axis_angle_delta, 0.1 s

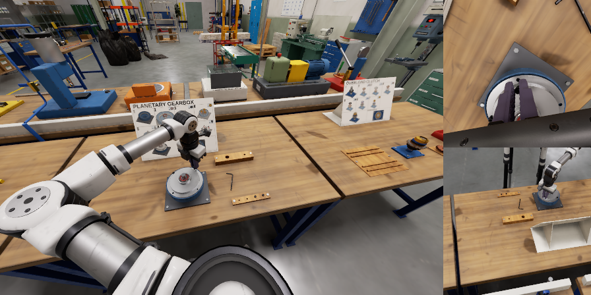R 653 197 107, 1 -1 -100, -41 -91 1, 9. Base. Camera 253 13 606, 72 12 -68, 16 -99 0

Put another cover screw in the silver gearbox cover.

position: 0.0 -0.2 0.1; rotation: -0.18 -0.98 -0.02 5.3; gripper: 0.0
base: 0.0 0.0 0.0
